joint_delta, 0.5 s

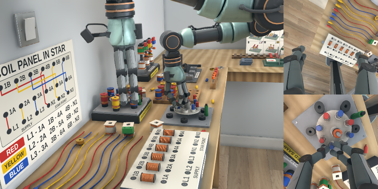R joints -2 10 88 13 -90 -127, 390 -295 864, -7 4 -100, -59 80 7, 3, tips 0 -10 145, 12 15 147, -12 4 145. L joints 39 -14 69 -11 -109 95, 599 129 1081, 0 0 -100, 0 -100 0, 126, tips 0 75 145, 12 -74 147, -12 -74 147. Torso joints 915. Base. Camera 639 792 1288, -10 -94 -32, -99 13 -5

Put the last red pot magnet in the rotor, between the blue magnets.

R500500500500500500512t500494500i500502499m500511501 B500500500
